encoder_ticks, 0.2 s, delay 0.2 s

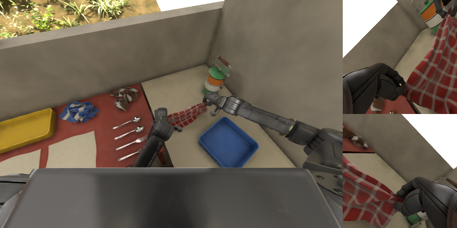R joints 39 59 -69 108 20 -32 51, 521 -207 929, 24 10 -97, 89 37 26, 0, tips 13 33 103, 19 46 105, 5 46 105, -9 36 47, -18 35 42. L joints -7 0 -36 119 -37 -72 33, 425 43 929, 24 10 -97, -97 -4 -25, 0, tips 13 -37 103, 20 -47 105, 4 -45 104, -8 -36 47, -18 -35 43. Torso joints 839. Base. Head 0 60. Camera 119 -2 1493, 50 0 -87, 0 -100 0
2494,2722,1260,3273,2272,1683,2626,0,13,33,103,19,46,105,5,46,105,-9,36,47,-18,35,42,1964,2047,1642,3398,1621,1228,2427,0,13,-37,103,20,-47,105,4,-45,104,-8,-36,47,-18,-35,43,839,0,0,2048,2048,2730

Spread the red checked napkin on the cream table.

2535,2626,1225,3136,2320,1705,2569,0,15,50,96,18,37,102,5,37,101,-9,36,46,-18,34,43,2014,2057,1695,3302,1692,1281,2431,0,15,-51,96,18,-37,101,4,-39,101,-8,-35,47,-18,-35,43,839,0,0,2048,2049,2730
